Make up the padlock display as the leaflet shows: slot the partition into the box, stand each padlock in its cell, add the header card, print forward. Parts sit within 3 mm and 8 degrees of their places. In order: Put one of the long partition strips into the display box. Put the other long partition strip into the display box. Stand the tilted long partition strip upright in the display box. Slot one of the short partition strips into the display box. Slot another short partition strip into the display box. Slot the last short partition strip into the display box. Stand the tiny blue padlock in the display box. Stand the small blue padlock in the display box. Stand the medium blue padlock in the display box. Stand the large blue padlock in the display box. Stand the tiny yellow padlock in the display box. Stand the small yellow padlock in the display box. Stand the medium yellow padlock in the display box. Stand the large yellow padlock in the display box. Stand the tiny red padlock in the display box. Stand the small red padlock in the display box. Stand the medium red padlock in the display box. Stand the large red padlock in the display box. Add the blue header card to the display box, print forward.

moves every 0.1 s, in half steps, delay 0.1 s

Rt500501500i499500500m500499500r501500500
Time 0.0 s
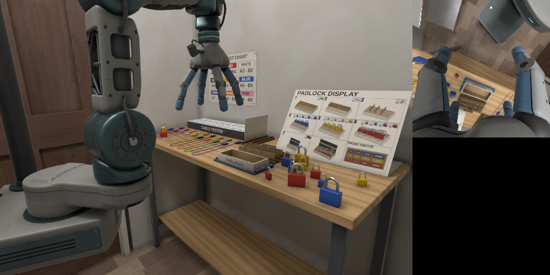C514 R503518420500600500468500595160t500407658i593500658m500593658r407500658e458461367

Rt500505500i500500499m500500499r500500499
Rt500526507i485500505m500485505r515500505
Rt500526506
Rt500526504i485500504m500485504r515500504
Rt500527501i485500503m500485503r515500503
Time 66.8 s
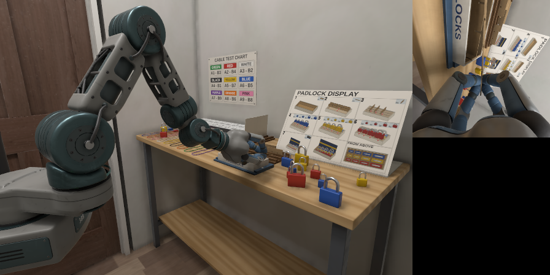C514 R544562437582539542552419474002t500490656i512500656m500511656r489500656e462475390

R500474500
R500490500
hold
hold
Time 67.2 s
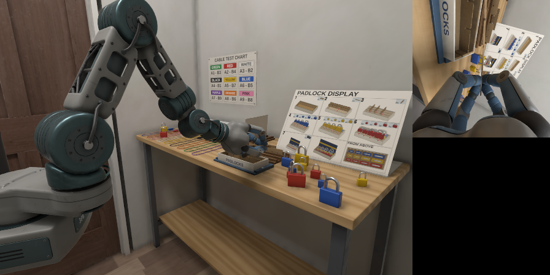C514 R544557437582539542552419474002t500490656i512500656m500511656r489500656e459472386

R498496506493502511500
R499492512488502523500
R497490516484502527500
R497492516484502529500
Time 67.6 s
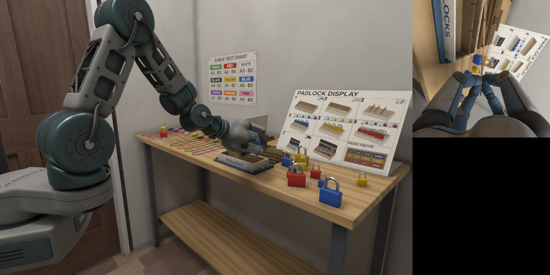C514 R544556438579547539558422477002t500490656i512500656m500511656r489500656e457470384

R495494516484502529500
R497494516484504529500
R497496514484504529500
R497496516484502529500
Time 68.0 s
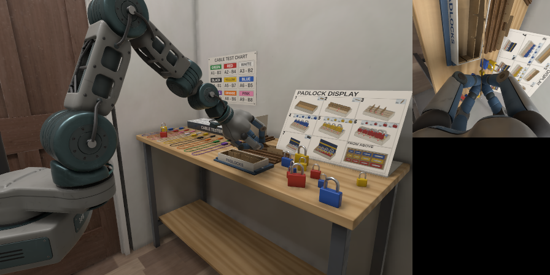C514 R543555441568567531573433484002t500490656i512500656m500511656r489500656e456468384

R497498514484502529500
R499500516484504529500
R499504516484504527500
R499504516484504527500
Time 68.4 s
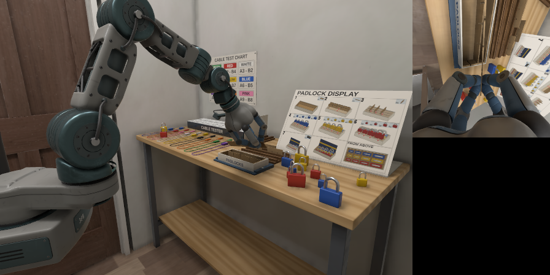C514 R542555444552583521585449490002t500490656i512500656m500511656r489500656e459469389

R497506514484504529500
R497508516484502529500
R499510516484502527500
R499512516484504527500
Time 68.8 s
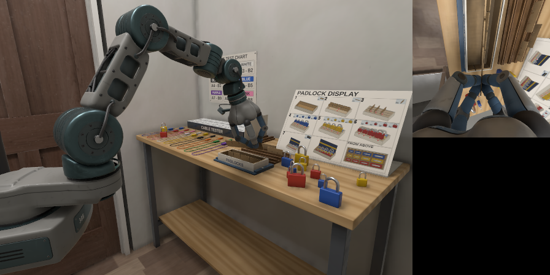C514 R541557447536592511593464492002t500490656i512500656m500511656r489500656e465474398

R499514516484504527500
R499514514482502527500
R501514512482502527500
R499516512486504525500
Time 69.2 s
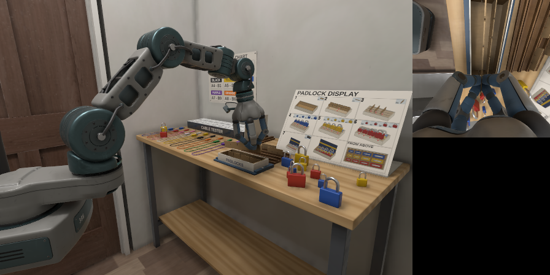C514 R540559450515599498599485494002t500490656i512500656m500511656r489500656e473484410

R495518510491502517500e516568581
R495518508
R496514502i480499487r520499488
R500506494498502500500
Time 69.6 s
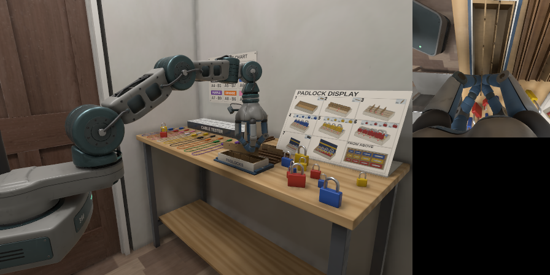C514 R539563453501600491600498493002t500490656i512500656m500511656r489500656e478497425

hold
hold
hold
R500504500
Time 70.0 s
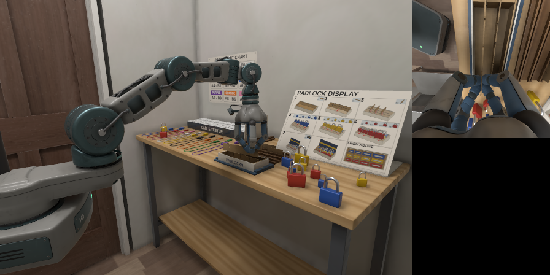C514 R539563452501600491600498493002t500490656i512500656m500511656r489500656e478497425

R500510502498500500500
R500512502
R500510500
R502506498
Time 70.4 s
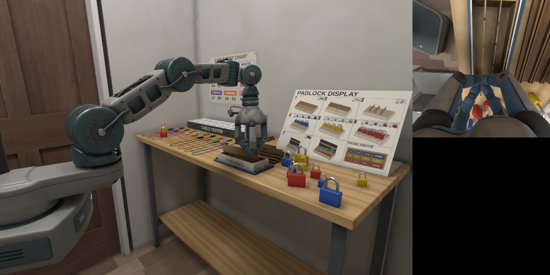C514 R539565452501599490600498493002t500490656i512500656m500511656r489500656e478498426

R502508498e507498485
R498508502e505496484
R498504502e503498488
R498502504
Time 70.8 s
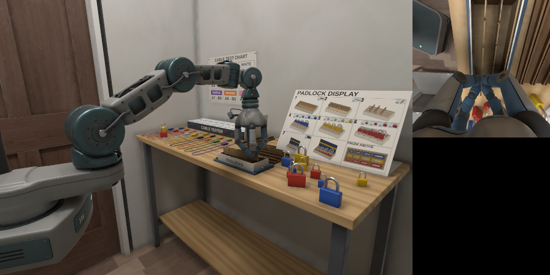C514 R539567452501599489600498492002t500490656i512500656m500511656r489500656e478498423

R500506502504500502500
R502510500504500504500
R504512494504500506500t500512493i480499488r520499488
R502512500504500504500
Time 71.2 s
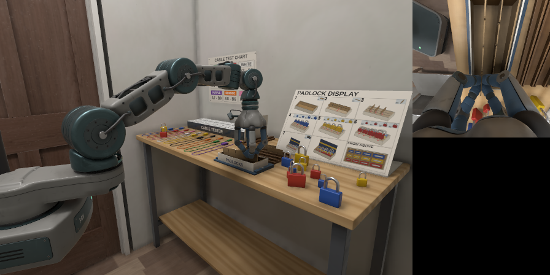C514 R539568452500600491600499492002t500490656i512500656m500511656r489500656e480499420

R502512498504500502500
R502510496i480499488r520499488
R500510500i480499487r520499488
R500512500i480499487r520499488
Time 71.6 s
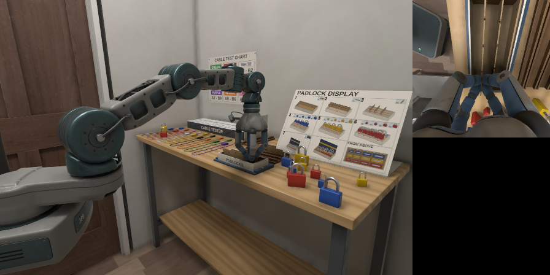C514 R539571452499600493600501492002t500490656i512500656m500511656r489500656e482503415

R500512500i480499487r520499488
R502512500i480499488r520499488
R500510500i480499488r520499488
R500508500i480499488r520499488
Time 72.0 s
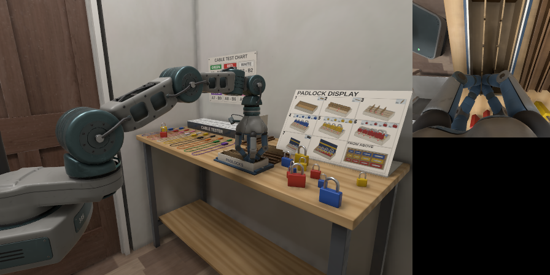C514 R539573452499600493600501492002t500490656i512500656m500511656r489500656e483505414

Ri480499487r520499488
Ri480499487r520499488
Ri480499487r520499488
Ri480499488r520499488
Rt500511494i482499489m500484490r518499489
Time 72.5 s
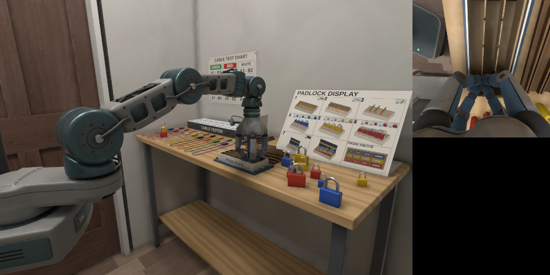C514 R539575452499600493600501492003t500490657i513500657m500512656r488500657e483505414

Rt500505498i492499496m500493496r508499496
Rt500499500i501500500m500501500r499500500
Rt500497500i503500500m500503500r497500500
Rt500496500i503500500m500503500r497500500
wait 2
Rt500499500i501500500
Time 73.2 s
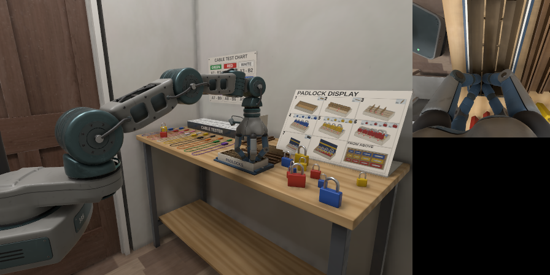C514 R539574452499600493600501492010t500486656i516500656m500515656r485500657e483505414

Ri502500500m500501500
hold
Rt500499500i502500500
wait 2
R500496500
R500488500
R500472500t500498501m500499500r499500500
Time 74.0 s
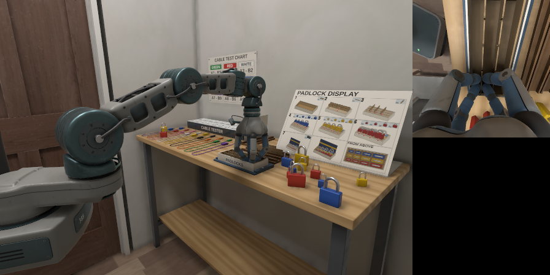C514 R539574452499600493600501492011t500486656i517500656m500515656r485500657e483505414

R496458498t500498501i500500501m500501501r498500500
R488438495t500498501
R479424489t500498501i500500501m500502501r498500501
R475420486
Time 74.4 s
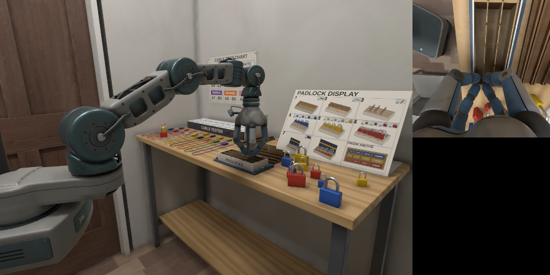C514 R538563451499600494600501492013t500484657i517500657m500516657r484500657e481499415

R471430486e456436531
R473454486e462450527
R475476490e473466510
R487492491
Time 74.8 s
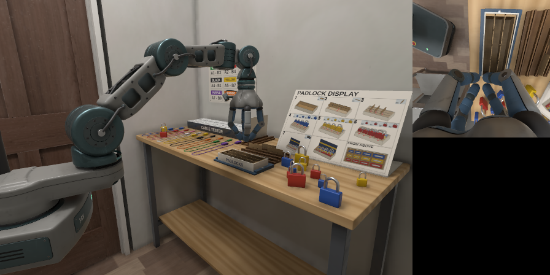C514 R533550449499600494600501492015t500483658i517500657m500517657r482500658e473487419

hold
hold
hold
R498500498
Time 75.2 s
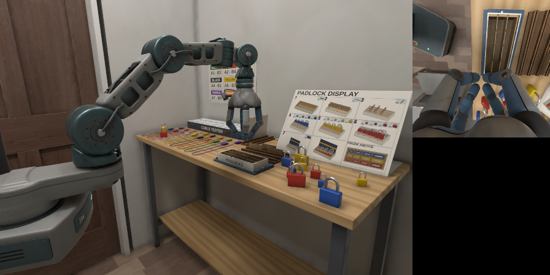C514 R532550448499600493600501492015t500483658i517500657m500517657r482500658e472485419

hold
Rt500496501i506500502m500505502r494500502
Rt500478506i530500507m500523507r471500507
Rt500454506i570500502m500549507r430500502
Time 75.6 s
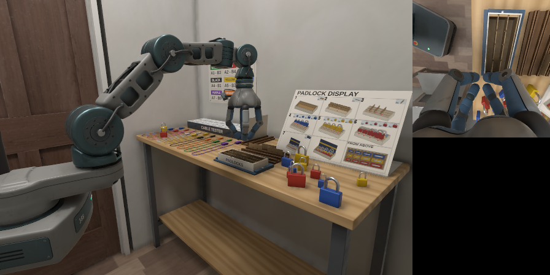C514 R532550448499600493600501492020t500480658i520500658m500519658r480500659e471484419

Rt500440501i588500487m500565500r412500487
Rt500449495i578500474m500556494r422500474
Rt500467493
Ri521500485
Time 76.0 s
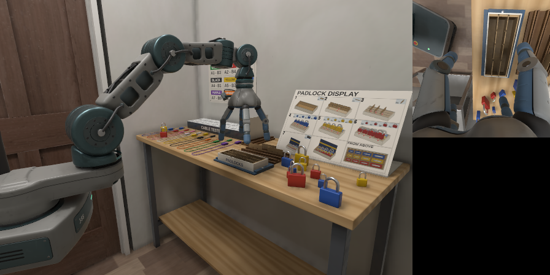C514 R532550448498600493600501492149t500416661i610500649m500584661r389500649e471484419

Ri508500494
Rr497500497
Rt500503500m500501499r498500498
Rt500522506m500485505
Rt500526507m500485505
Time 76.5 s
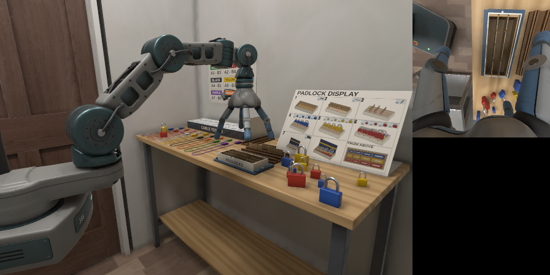C514 R532550448498600493600501492160t500407658i624500638m500593658r377500639e471484419

Rt500526505m500485505
Rt500527502m500485504
Rt500527500m500485503
Rt500526497m500485502
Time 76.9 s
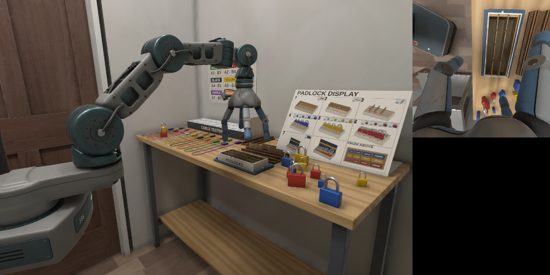C514 R532550448498600493600501492118t500439665i624500638m500576663r376500638e471484419

Rt500526495m500485501
Rt500524494m500485501
Rt500517495m500485500
Rm500485499
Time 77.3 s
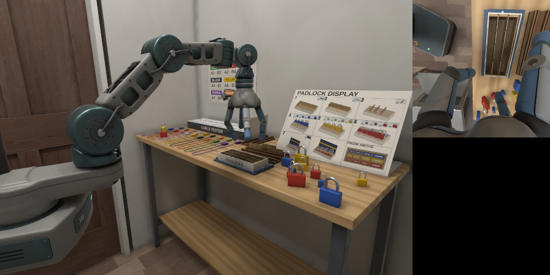C514 R532550448498600493600501492066t500473660i624500638m500558665r376500638e471484419

Rt500503499m500485499
Rm500485498
Rm500485497 B503500500
Rm500485497 B512500500
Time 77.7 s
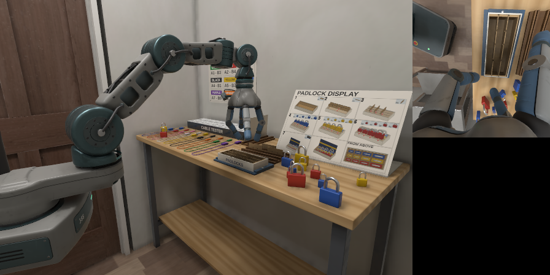C514 R532550448498600493600501492040t500482657i624500638m500541665r376500638e471484419

Rm500486496 B525500500
Rm500488496 B537500501
Rm500491496 B548500501
Rm500494497 B555500501
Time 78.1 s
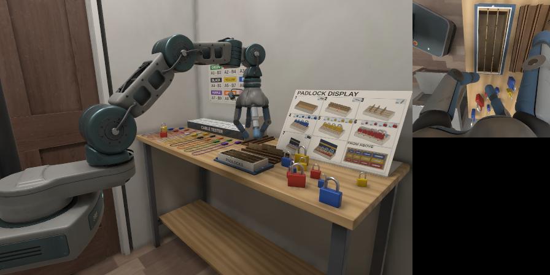C514 R541549451499600493600501492023t500482658i624500638m500524660r376500638e481484421

B560500501
B562500501
B561500501
B557500501
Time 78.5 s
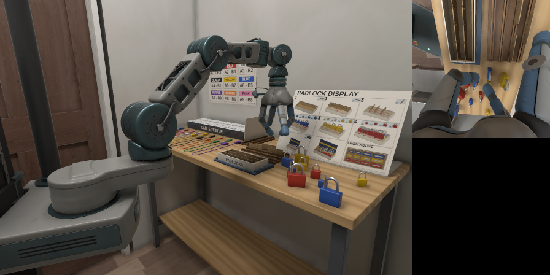C514 R566549458499600493600501493017t500482658i624500638m500518658r376500638e506484428

B550500501
B540500500
B528500500
B515500500
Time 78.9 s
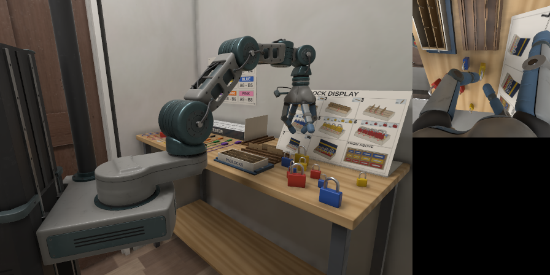C514 R587550464498600493600501493017t500482658i624500638m500518658r376500638e527484434

hold
hold
hold
hold
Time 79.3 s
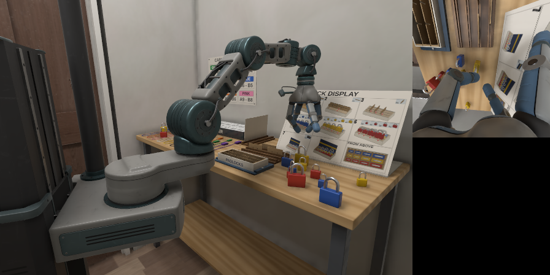C514 R591550465498600493600501493017t500482658i624500638m500518658r376500638e530484435

hold
hold
hold
hold
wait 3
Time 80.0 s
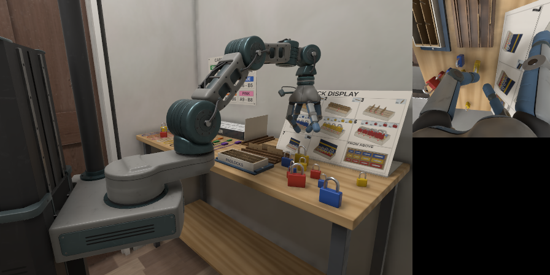C514 R591550465499600493600501493017t500482658i624500638m500518658r376500638e530484435

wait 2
R483506517500490500500t500503499m500496498e493490492
R464514535498480500500t500508496i498500502m500487494r502500502e483484491
R446520554498468500500t500504498i499500500m500494497r501500500e472482506
R435524569498460500500t500508496i497500502m500488494r503500503e463486521
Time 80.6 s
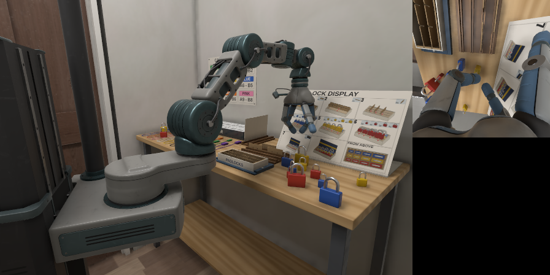C514 R586552469499600492600501503005t500487655i623500639m500511655r377500639e529483434

R427528577498454498500t500495502i501500499m500506503r499500499
R425530577498454498500t500501500i499500500m500498500r501500500
R425530577498454498500t500505497i494500505m500491495r503500503
R425530577498454498500t500511494m500485491r507500506
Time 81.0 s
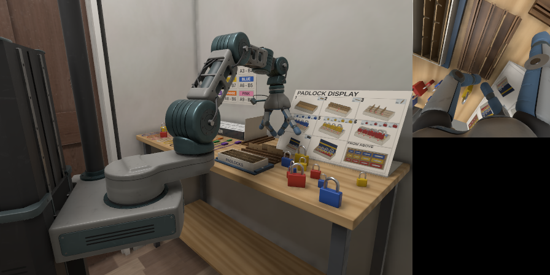C514 R570558485503599490594500535003t500488655i622500640m500510654r378500640e520481440

R429528573498456498500t500494503i503500497m500507504r498500498
R434528565498462500500t500494504m500510505
R455530545500472500500
R476530524502482500500
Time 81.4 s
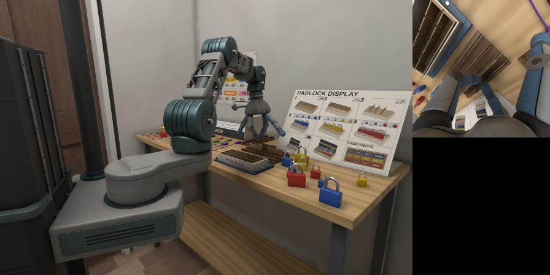C514 R556564500507599490579501562008t500485657i622500639m500512656r378500640e513482449

R490520507i501500500m500502501
R498506502500498500500
hold
hold
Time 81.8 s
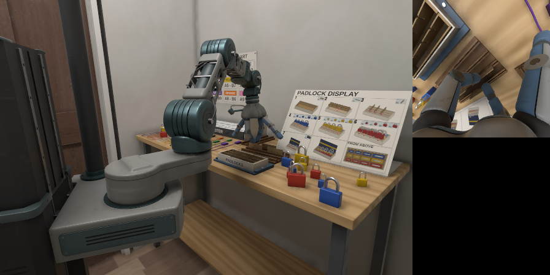C514 R554568502508599491575500566011t500485657i624500638m500515657r376500638e511482451

hold
hold
R502508498
R502516498500502500500
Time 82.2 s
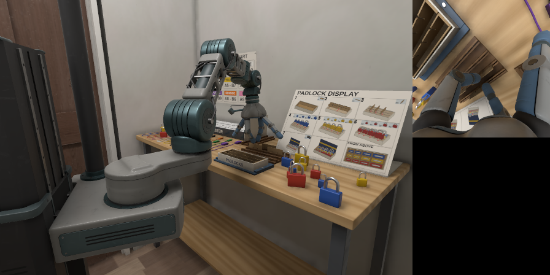C514 R554568502508599491575500566012t500485657i624500638m500515657r376500638e511482451

R502520498
R500522500
R500518500
R500512500
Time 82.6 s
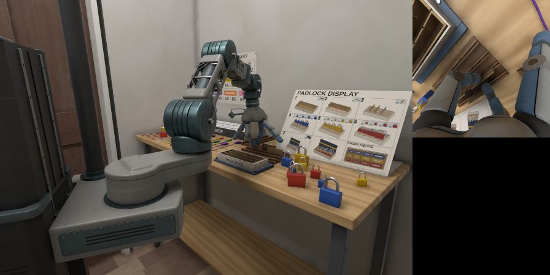C514 R554572502508599490576500565012t500485657i624500638m500515657r376500638e512484451

hold
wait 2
Rt500504500m500496500
hold
Rt500505500m500496500
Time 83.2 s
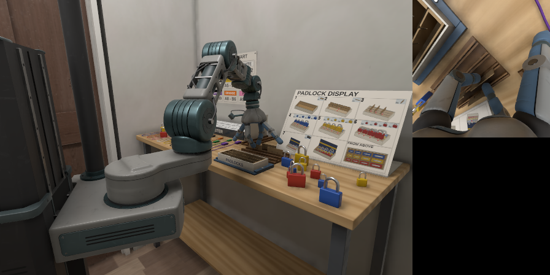C514 R554573502508599491576500565010t500485657i624500638m500515657r376500638e513484451

Rt500505500m500496500
Rt500505500m500496500
Rt500504500m500495500
R500490498500496500500t500504498m500494497
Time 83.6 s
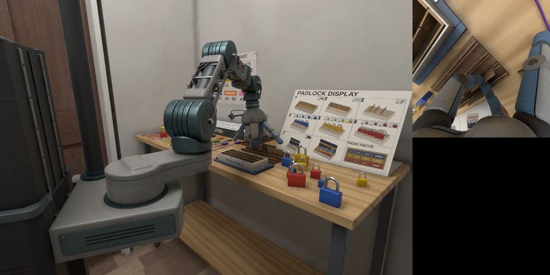C514 R554573502508599491576500565001t500491658i624500638m500511657r376500638e513484451

R498472498500490500500t500512492i497500502m500481488r503500503
R489458491500476498500t500520486i494500505m500470477r506500505
R477456482500456496500t500522484i493500506m500468474r507500506
R466464470500442496500i493500505m500468475r507500505
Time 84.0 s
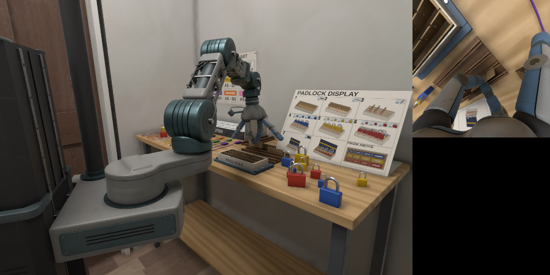C514 R553568501509599492570500572000t500493657i621500641m500508657r379500640e511481449

R459476463500440498500t500521486i493500505r507500505
R455484461500440498500i493500505r507500505
R453490461500440496500i493500505r507500505
R451494459500440496500i493500505r507500505
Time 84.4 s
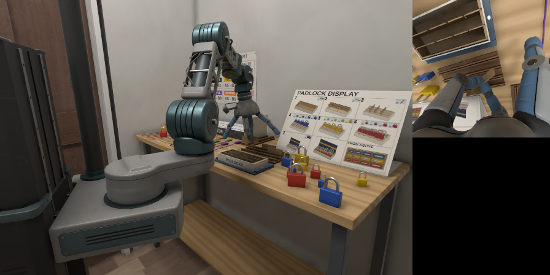C514 R545562494514599497533498595000t500494656i613500647m500508657r387500647e505472437

R453498459500440498500i493500504r507500504
R453498459500440498500i493500504r507500504
R453498459500440498500i494500504r508500504
R451498459502438500500i494500503r507500504
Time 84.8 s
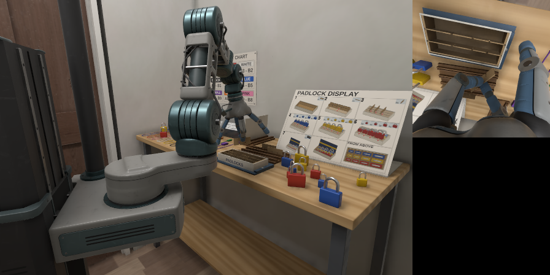C514 R535562486517598505488497599000t500494656i605500652m500508657r395500652e500466423

R455498459502440500500
R461506465502448500500i499500500
R472518476500460500500i498500501r502500501
R485520487500474500500
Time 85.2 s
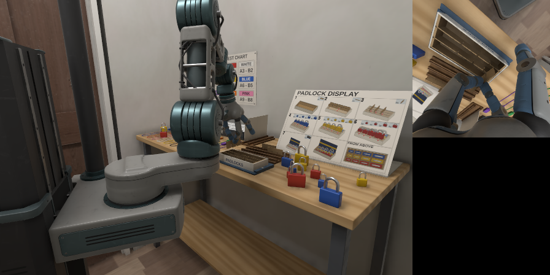C514 R526562478515598514447496585000t500494656i599500655m500508657r402500656e497463409

hold
hold
hold
hold
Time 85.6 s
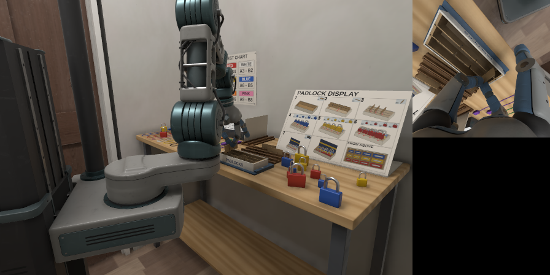C514 R524564476513598515438496578000t500494656i598500656m500508657r403500656e497463408

R498502500
R500506502
R500508502
R500508500
R500508500
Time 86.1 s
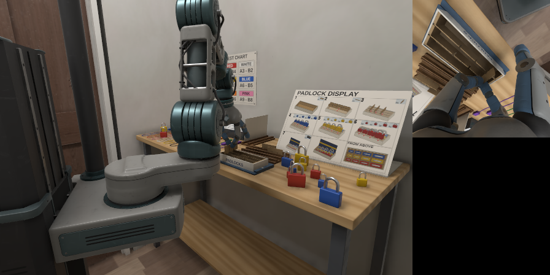C514 R524565476513598515438496578000t500494656i597500656m500508657r403500656e497463408

R500506500
R500504500
R498502498
R498504498
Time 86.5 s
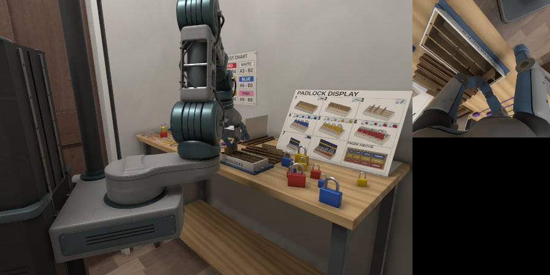C514 R524567476513598515438496578000t500494656i597500656m500508657r403500656e497463409

R500506500498500504500
R502508502494500506500
R504508502494500506500
R504510502496500506500
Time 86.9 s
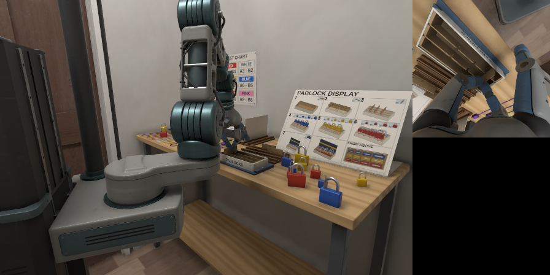C514 R524568476511599513438496578000t500494656i597500656m500508657r403500656e498463411

R502512500498500504500
R502512500
R500512500
R500512500
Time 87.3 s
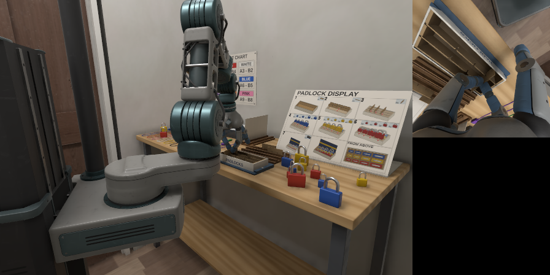C514 R524570477508599511438496578000t500494656i597500656m500508657r403500656e500464413

R500512500
R498510500
R498510500
R500510500
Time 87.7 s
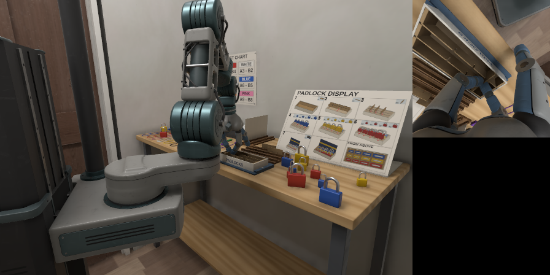C514 R524573477508599511438496578000t500494656i597500656m500508657r403500656e500465415

R500508500
R500506500
R500504500
hold
